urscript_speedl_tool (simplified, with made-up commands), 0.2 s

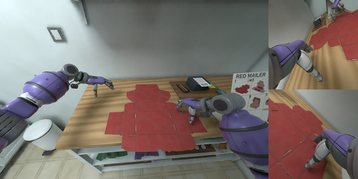R 285 440 306, 0 100 -1, -32 1 95, 88, tips 15 -5 125, 21 96 127, 4 99 125, -12 100 122. L -200 397 450, 15 99 8, -86 17 -47, 96, tips 15 12 123, 21 -106 124, 4 -106 125, -13 -107 122. Base. Head -4 40. Camera 489, 0 64 77, 100 0 0

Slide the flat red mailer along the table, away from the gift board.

right: speedl(in_tool([-0.199, -0.108, 0.001, 0.01, 0.00, 0.63]), a=5)
right: rq_move(21)
right: set_thumb([0.000, 0.000, 0.000])
right: set_index([0.000, 0.000, 0.000])
right: set_middle([0.000, 0.000, 0.000])
right: set_ring([0.000, 0.000, 0.000])
left: speedl(in_tool([0.000, 0.000, 0.000, 0.00, 0.00, 0.00]), a=5)
left: rq_move(0)
left: set_thumb([0.000, 0.000, 0.000])
left: set_index([0.000, 0.000, 0.000])
left: set_middle([0.000, 0.000, 0.000])
left: set_ring([0.000, 0.000, 0.000])
set_base([0.000, 0.000, 0.00])
set_head([0.00, 0.00])
